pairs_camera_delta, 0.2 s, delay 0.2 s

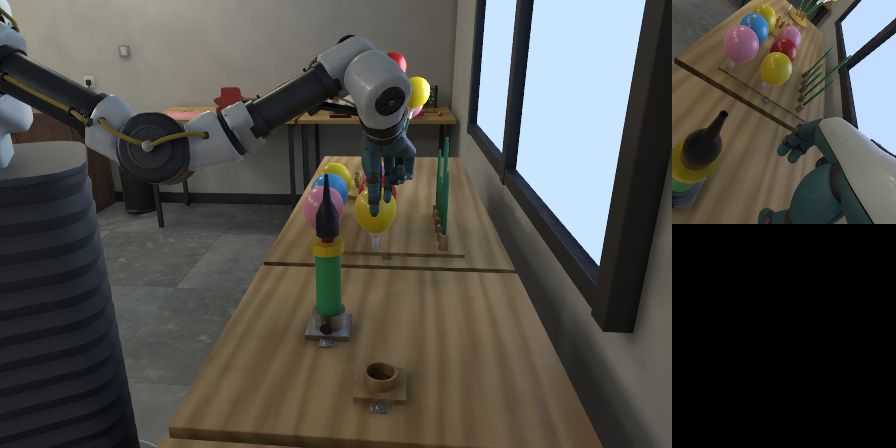R 71 -38 867, 2 94 35, 25 -34 91, 59, tips 15 10 124, 24 84 125, 6 84 125, -10 40 66, -21 39 59. Base. Camera 524, -2 -94 -35

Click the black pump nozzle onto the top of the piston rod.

done
